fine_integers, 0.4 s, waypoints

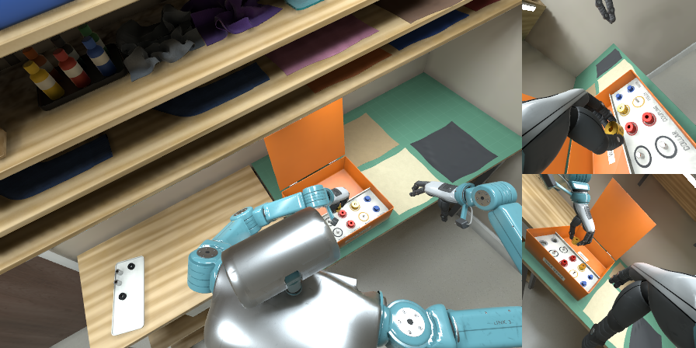R 471 -327 262, 0 0 -100, 63 78 0, 96, tips 15 -12 123, 21 106 124, 4 106 125. L 455 -50 157, 0 1 -100, -85 53 0, 22, tips 17 -27 124, 21 -63 126, 5 -64 125. Base. Camera -56 -77 1178, 48 29 -83, 29 -94 -16
47084,-32730,26245,-10485,-29585,-19,9600,1502,-1201,12308,2121,10562,12426,405,10631,12533,45480,-5015,15750,-15175,27454,104,2167,1650,-2687,12449,2110,-6313,12606,452,-6395,12519,0,0,0

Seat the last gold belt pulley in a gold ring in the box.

47058,-32730,26258,-10517,-29580,-56,9600,1500,-1198,12308,2123,10560,12426,403,10630,12534,47880,-13843,13926,-14794,27665,-50,668,1834,-4798,11829,2063,-4819,12103,416,-5907,12335,-6,0,0
